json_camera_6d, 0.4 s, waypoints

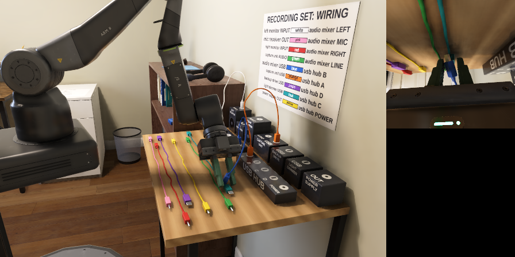R 89 141 708, 18 90 -40, 97 -8 24, 24. Base. Camera 1153, 0 -94 -34
{"arm": {"position": [0.089, 0.141, 0.708], "rotation": [-0.187, 0.434, 0.881, 0.966, -0.081, 0.245], "gripper": 0.024}, "base": [0.000, 0.000, 0.000]}

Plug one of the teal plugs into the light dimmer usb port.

{"arm": {"position": [0.090, 0.143, 0.707], "rotation": [-0.186, 0.435, 0.881, 0.966, -0.083, 0.245], "gripper": 0.000}, "base": [0.000, 0.000, 0.000]}
